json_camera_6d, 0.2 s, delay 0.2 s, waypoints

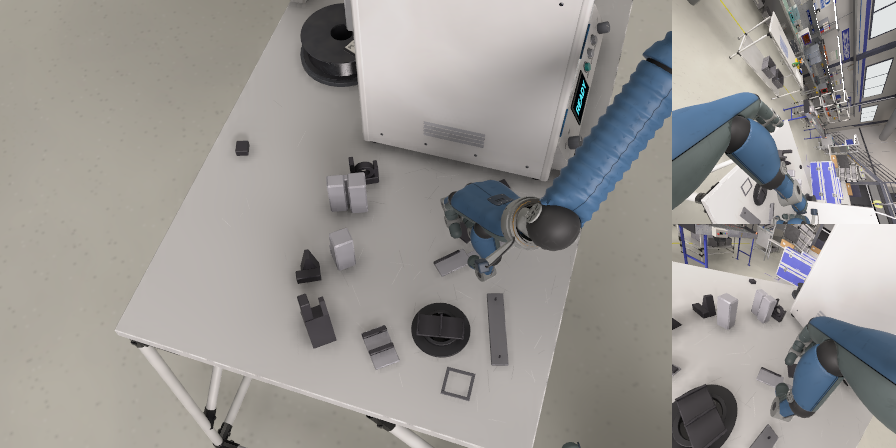R 254 49 1505, -3 54 84, -39 -78 49, 28, tips 30 37 176, 30 112 179, 11 70 119, -19 64 106. L 230 348 1016, -30 -81 50, 84 -47 -27, 154, tips 26 17 196, 37 -167 199, 7 -168 200, -22 -169 194. Camera 2386, -9 -52 -85
{"right": {"position": [0.254, 0.049, 1.505], "rotation": [-0.920, 0.313, -0.234, -0.390, -0.780, 0.490], "gripper": 0.028, "thumb": [0.030, 0.037, 0.176], "index": [0.030, 0.112, 0.179], "middle": [0.011, 0.070, 0.119], "ring": [-0.019, 0.064, 0.106]}, "left": {"position": [0.230, 0.348, 1.016], "rotation": [-0.452, -0.338, -0.825, 0.840, -0.472, -0.267], "gripper": 0.154, "thumb": [0.026, 0.017, 0.196], "index": [0.037, -0.167, 0.199], "middle": [0.007, -0.168, 0.200], "ring": [-0.022, -0.169, 0.194]}}

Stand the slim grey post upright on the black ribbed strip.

{"right": {"position": [0.258, 0.046, 1.516], "rotation": [-0.901, 0.353, -0.251, -0.433, -0.762, 0.482], "gripper": 0.029, "thumb": [0.029, 0.037, 0.175], "index": [0.030, 0.111, 0.179], "middle": [0.011, 0.070, 0.118], "ring": [-0.019, 0.064, 0.106]}, "left": {"position": [0.229, 0.347, 1.016], "rotation": [-0.451, -0.338, -0.826, 0.840, -0.473, -0.266], "gripper": 0.154, "thumb": [0.026, 0.017, 0.196], "index": [0.037, -0.167, 0.199], "middle": [0.007, -0.168, 0.200], "ring": [-0.022, -0.169, 0.194]}}
